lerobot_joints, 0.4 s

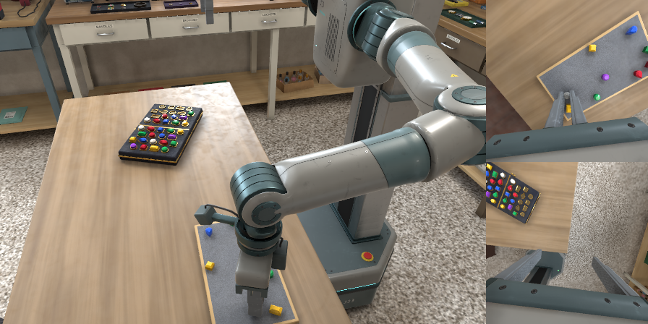R joints 121 52 -94 122 -63 97 -109, 460 -247 259, 0 0 -100, 0 -100 0, 128. L joints 104 80 -113 80 -86 82 -23, 512 694 25, 0 0 -100, -37 -93 0, 14. Torso joints 661. Base. Camera 616 1064 629, -17 -78 -60, -98 21 0
{"right_j1.pos": 120.8, "right_j2.pos": 51.5, "right_j3.pos": -94.0, "right_j4.pos": 122.0, "right_j5.pos": -63.2, "right_j6.pos": 96.8, "right_j7.pos": -108.6, "right_grip.pos": 100, "left_j1.pos": 104.4, "left_j2.pos": 79.6, "left_j3.pos": -112.9, "left_j4.pos": 79.6, "left_j5.pos": -85.9, "left_j6.pos": 82.0, "left_j7.pos": -22.7, "left_grip.pos": 11, "t1.pos": 661.5, "forward.pos": 0.0, "left.pos": 0.0, "turn_left.pos": 0.0}

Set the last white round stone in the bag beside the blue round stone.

{"right_j1.pos": 120.7, "right_j2.pos": 51.6, "right_j3.pos": -94.0, "right_j4.pos": 122.0, "right_j5.pos": -63.2, "right_j6.pos": 96.8, "right_j7.pos": -108.6, "right_grip.pos": 100, "left_j1.pos": 107.2, "left_j2.pos": 79.6, "left_j3.pos": -110.7, "left_j4.pos": 83.3, "left_j5.pos": -86.6, "left_j6.pos": 86.7, "left_j7.pos": -18.9, "left_grip.pos": 0, "t1.pos": 661.5, "forward.pos": 0.0, "left.pos": 0.0, "turn_left.pos": 0.0}
